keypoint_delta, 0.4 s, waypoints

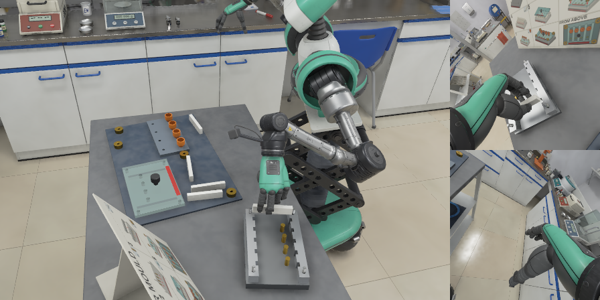R 48 637 1676, 0 100 0, -100 0 2, 96, tips 15 -12 123, 21 106 124, 4 106 125, -13 107 122, -28 104 102. L 122 751 731, -2 100 -3, 0 3 100, 6, tips 14 -37 124, 25 -57 125, 4 -58 125, -9 -41 58, -19 -36 58. Base. Camera 844, 2 61 79, 100 -3 0

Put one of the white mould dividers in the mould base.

R500500500 L502515496500499492500499504t505467484i496516492m501515491r500500499l501500500 B500500500
